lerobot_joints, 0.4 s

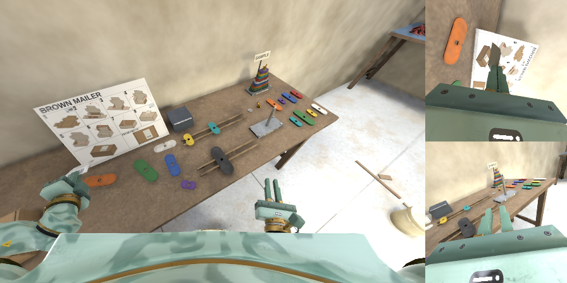R joints -23 37 -49 125 -68 -79 122, 293 -204 144, 99 -15 -8, -15 -99 0, 17. L joints 17 88 -80 133 -5 -102 -106, 311 473 162, 79 50 -36, 31 19 93, 0. Torso joints 383. Base. Head 0 54. Camera 123 0 630, 58 0 -81, 0 -100 0
{"right_j1.pos": -23.2, "right_j2.pos": 37.0, "right_j3.pos": -49.4, "right_j4.pos": 124.7, "right_j5.pos": -67.6, "right_j6.pos": -78.9, "right_j7.pos": 122.1, "right_grip.pos": 15, "left_j1.pos": 16.9, "left_j2.pos": 88.1, "left_j3.pos": -80.4, "left_j4.pos": 133.2, "left_j5.pos": -5.3, "left_j6.pos": -102.2, "left_j7.pos": -106.1, "left_grip.pos": 0, "t1.pos": 383.4, "forward.pos": 0.0, "left.pos": 0.0, "turn_left.pos": 0.0, "pan.pos": 0.0, "tilt.pos": 54.5}

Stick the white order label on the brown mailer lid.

{"right_j1.pos": -23.2, "right_j2.pos": 37.0, "right_j3.pos": -49.4, "right_j4.pos": 124.7, "right_j5.pos": -67.6, "right_j6.pos": -78.9, "right_j7.pos": 122.0, "right_grip.pos": 15, "left_j1.pos": 9.0, "left_j2.pos": 99.1, "left_j3.pos": -88.3, "left_j4.pos": 127.8, "left_j5.pos": -18.3, "left_j6.pos": -98.4, "left_j7.pos": -86.9, "left_grip.pos": 0, "t1.pos": 383.4, "forward.pos": 0.1, "left.pos": 0.0, "turn_left.pos": 0.0, "pan.pos": 0.1, "tilt.pos": 54.5}
